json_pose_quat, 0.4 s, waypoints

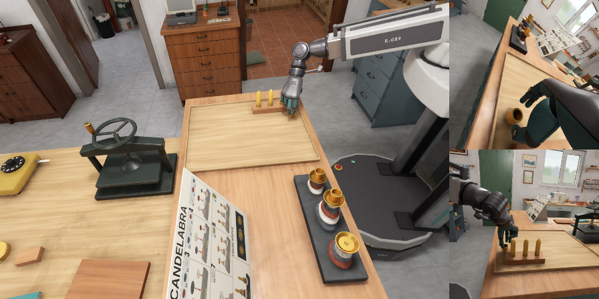R 543 17 854, 1 0 -100, 27 96 0, 45, tips 15 18 122, 24 78 123, 6 78 123, -9 31 78, -19 32 71. Base. Camera 650 913 1532, 17 -67 -72, -98 -15 -9
{"arm": {"position": [0.543, 0.017, 0.854], "rotation": [0.003, 0.137, 0.991, 0.001], "gripper": 0.045, "thumb": [0.015, 0.018, 0.122], "index": [0.024, 0.078, 0.123], "middle": [0.006, 0.078, 0.123], "ring": [-0.009, 0.031, 0.078], "little": [-0.019, 0.032, 0.071]}, "base": [0.000, 0.000, 0.000]}

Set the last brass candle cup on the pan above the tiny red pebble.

{"arm": {"position": [0.540, 0.018, 0.835], "rotation": [0.002, 0.136, 0.991, 0.000], "gripper": 0.046, "middle": [0.006, 0.077, 0.123], "ring": [-0.009, 0.031, 0.077], "little": [-0.018, 0.033, 0.071]}}
